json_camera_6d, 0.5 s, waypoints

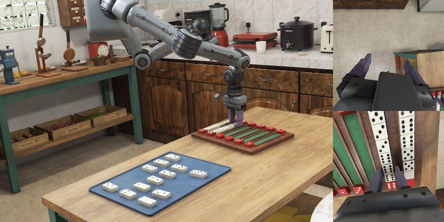R 304 51 1889, 8 96 26, -62 -16 77, 35. L 279 -287 2365, 47 80 37, 48 12 -87, 94. Base. Camera 1434, -8 -96 -27
{"right": {"position": [0.304, 0.051, 1.889], "rotation": [-0.783, 0.223, -0.580, -0.616, -0.156, 0.772], "gripper": 0.035}, "left": {"position": [0.279, -0.287, 2.365], "rotation": [0.744, -0.584, 0.326, 0.478, 0.123, -0.870], "gripper": 0.094}, "base": [0.000, 0.000, 0.000]}

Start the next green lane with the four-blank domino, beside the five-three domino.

{"right": {"position": [0.299, 0.031, 1.880], "rotation": [-0.778, 0.224, -0.587, -0.623, -0.154, 0.767], "gripper": 0.041}, "left": {"position": [0.279, -0.287, 2.365], "rotation": [0.744, -0.584, 0.326, 0.478, 0.123, -0.870], "gripper": 0.094}, "base": [0.000, 0.000, 0.000]}
